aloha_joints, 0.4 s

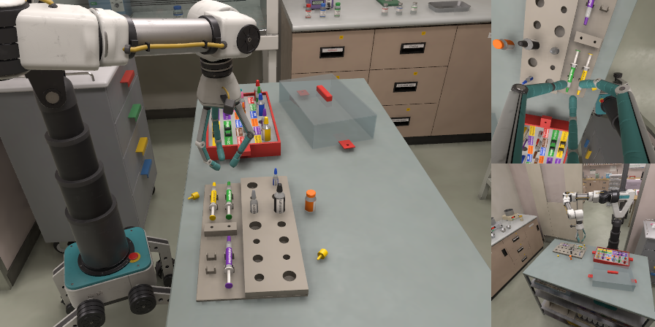R joints 58 96 -69 113 -91 79 51, 342 -454 119, -1 1 -100, -84 54 1, 26, tips 0 -19 200, 17 10 200, -17 9 199. Torso joints 462. Base. Camera 151 -1183 629, 26 78 -57, 94 -34 -4
[1.008, 1.667, -1.203, 1.964, -1.597, 1.373, 0.884, 0.15, 0.000, -0.019, 0.200, 0.017, 0.010, 0.200, -0.017, 0.009, 0.199, 0.462, 0.000, 0.000, 0.000]

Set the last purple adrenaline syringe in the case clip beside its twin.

[1.048, 1.832, -1.335, 1.794, -1.505, 1.275, 0.354, 0.15, 0.000, -0.020, 0.200, 0.017, 0.010, 0.200, -0.017, 0.009, 0.200, 0.463, 0.000, 0.000, 0.000]
